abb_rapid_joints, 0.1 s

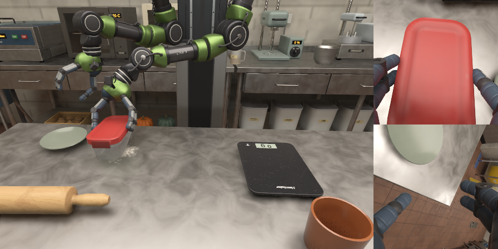R joints 43 -24 129 0 -103 5, 313 -446 134, 45 -50 -74, 50 -55 67, 65, tips 0 -42 146, 12 40 146, -12 40 146. L joints -63 14 71 -21 -33 147, 447 -264 76, 71 3 -71, -1 -100 -5, 92, tips 0 55 146, 12 -54 147, -12 -54 147. Torso joints 813. Camera 1020 -4 387, -88 -5 -46, -6 100 0
T_ROB_R: MoveAbsJ [42.6,-23.6,128.5,-0.1,-102.6,5.2], vmax, fine, tool0;
T_ROB_R: g_MoveTo 64.6;
T_ROB_R: Set_thumb [0.0,-41.6,145.7];
T_ROB_R: Set_index [11.5,39.9,146.3];
T_ROB_R: Set_middle [-11.5,40.3,146.4];
T_ROB_L: MoveAbsJ [-63.5,14.3,71.4,-21.3,-33.2,146.7], vmax, fine, tool0;
T_ROB_L: g_MoveTo 91.8;
T_ROB_L: Set_thumb [0.0,54.6,145.7];
T_ROB_L: Set_index [11.5,-54.3,146.6];
T_ROB_L: Set_middle [-11.5,-54.3,146.7];
Set_torso [812.8];

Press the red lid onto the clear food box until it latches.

T_ROB_R: g_MoveTo 64.9;
T_ROB_R: Set_thumb [0.0,-41.9,145.7];
T_ROB_R: Set_index [11.5,40.0,146.2];
T_ROB_R: Set_middle [-11.5,40.6,146.4];
T_ROB_L: MoveAbsJ [-62.4,14.1,71.3,-16.7,-32.1,144.7], vmax, fine, tool0;
T_ROB_L: g_MoveTo 76.9;
T_ROB_L: Set_thumb [0.0,35.9,145.7];
T_ROB_L: Set_index [11.5,-38.8,146.8];
T_ROB_L: Set_middle [-11.5,-38.7,146.8];
